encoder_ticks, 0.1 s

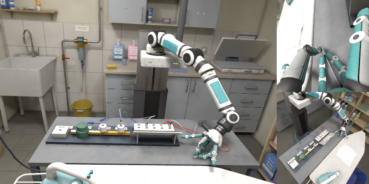R joints -31 91 41 -55 66 -53, 724 180 22, 33 -68 -66, -29 59 -75, 16, tips 0 -17 147, 110 -36 131, 11 11 146, -11 11 146, -110 -35 132. Torso joints 892. Base. Camera 1527 -186 706, -91 5 -40, 3 100 6
1696,3089,2516,1424,2803,1445,16,0,-17,147,110,-36,131,11,11,146,-11,11,146,-110,-35,132,892,0,0,2048

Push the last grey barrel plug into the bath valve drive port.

1695,3097,2509,1423,2805,1447,8,0,-11,147,112,-36,129,7,9,147,-7,9,147,-113,-36,129,892,0,0,2048
